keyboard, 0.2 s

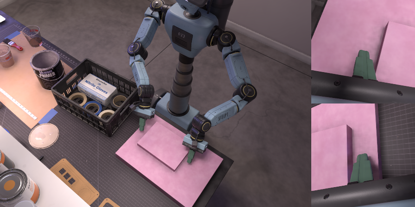R -40 1219 718, -10 79 -60, -85 24 46, 0. L 205 1219 537, -21 81 -55, -84 14 52, 0. Camera 1294, 2 81 59, 100 -3 0

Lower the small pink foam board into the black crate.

R> d1
